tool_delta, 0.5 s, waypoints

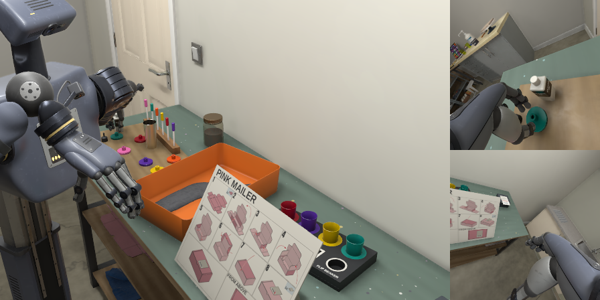R -216 462 741, 0 100 0, 96 0 -28, 96, tips 15 -12 123, 21 106 124, 4 106 125, -13 107 122, -28 104 102. L -484 843 1935, 0 100 0, 88 0 -48, 27, tips 15 -26 124, 23 -67 125, 6 -68 125, -10 -40 66, -21 -39 60. Base. Camera 1783, -1 44 90, 100 2 0

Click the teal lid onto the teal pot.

R500500500500500500500 L501500522500500500490t500495500i500505500m500507500r500500500l500500500 B500500500
